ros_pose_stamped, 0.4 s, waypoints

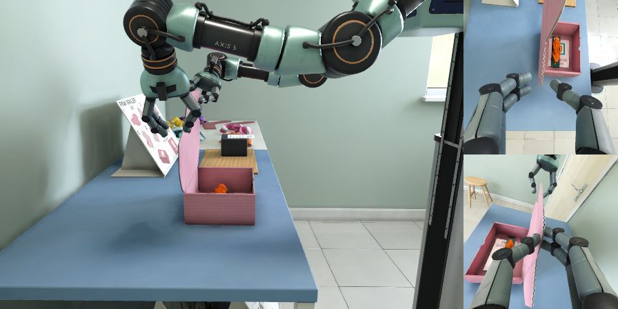R 606 -89 287, 14 91 -39, 93 2 37, 0, tips 0 -8 145, 12 9 147, -12 5 146. L 616 186 253, -2 -55 -84, -100 -3 4, 30, tips 0 24 146, 12 -23 146, -12 -23 146. Base. Camera 460 899 373, 5 -97 -24, -100 -5 0
right_pose: {position: {x: 0.6059, y: -0.0891, z: 0.2871}, orientation: {x: -0.507, y: -0.661, z: -0.484, w: 0.268}}
right_gripper: {position: 0.0000}
right_thumb: {thumb_x: 0.0000, thumb_y: -0.0075, thumb_z: 0.1453}
right_index: {index_x: 0.0115, index_y: 0.0087, index_z: 0.1474}
right_middle: {middle_x: -0.0115, middle_y: 0.0051, middle_z: 0.1456}
left_pose: {position: {x: 0.6161, y: 0.1859, z: 0.2527}, orientation: {x: 0.691, y: -0.664, z: 0.191, w: 0.213}}
left_gripper: {position: 0.0296}
left_thumb: {thumb_x: 0.0000, thumb_y: 0.0239, thumb_z: 0.1456}
left_index: {index_x: 0.0115, index_y: -0.0226, index_z: 0.1463}
left_middle: {middle_x: -0.0115, middle_y: -0.0229, middle_z: 0.1462}
base: {forward: 0.0000, left: 0.0000, turn_left: 0.000}

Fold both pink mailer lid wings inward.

right_pose: {position: {x: 0.5943, y: -0.0893, z: 0.2789}, orientation: {x: -0.426, y: -0.694, z: -0.557, w: 0.162}}
right_thumb: {thumb_x: 0.0000, thumb_y: 0.0132, thumb_z: 0.1337}
right_index: {index_x: 0.0115, index_y: -0.0125, index_z: 0.1373}
right_middle: {middle_x: -0.0115, middle_y: -0.0058, middle_z: 0.1396}
left_pose: {position: {x: 0.6160, y: 0.1864, z: 0.2527}, orientation: {x: 0.688, y: -0.667, z: 0.190, w: 0.214}}
left_gripper: {position: 0.0301}
left_thumb: {thumb_x: 0.0000, thumb_y: 0.0245, thumb_z: 0.1455}
left_index: {index_x: 0.0115, index_y: -0.0230, index_z: 0.1463}
left_middle: {middle_x: -0.0115, middle_y: -0.0232, middle_z: 0.1463}
